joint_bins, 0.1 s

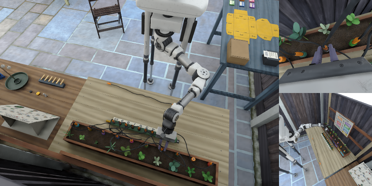R joints -62 83 84 89 -64 -60 -30, 920 165 155, 65 -1 -76, -2 -100 -1, 22. Torso joints 653. Base. Camera 1146 114 1151, -48 -16 -86, -29 96 -2

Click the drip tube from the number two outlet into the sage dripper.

130 129 126 126 126 126 127 52 128 128 128 128
